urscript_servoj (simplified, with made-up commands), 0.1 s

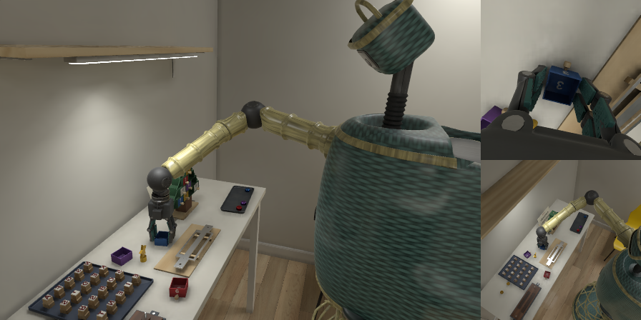R joints 98 25 65 96 -85 -68 -39, 753 -14 31, 0 0 -100, -96 -29 0, 58. Torso joints 661. Base. Camera 106 846 722, 35 -87 -34, -92 -38 3
servoj([1.7131, 0.4400, 1.1288, 1.6761, -1.4779, -1.1795, -0.6770])
rq_move(123)
set_torso([0.661])
set_base([0.000, 0.000, 0.0000])

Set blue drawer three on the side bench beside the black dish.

servoj([1.7118, 0.4394, 1.1264, 1.6773, -1.4802, -1.1763, -0.6749])
rq_move(122)
set_base([0.000, 0.000, -0.0003])
